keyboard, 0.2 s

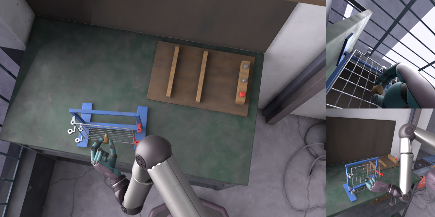R -209 1323 217, 7 0 100, -98 -18 7, 16, tips 15 30 124, 24 62 126, 6 60 125, -10 43 56, -22 42 51. Base. Camera 2282, 0 97 25, 100 0 0

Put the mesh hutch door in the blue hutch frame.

> w1 x15
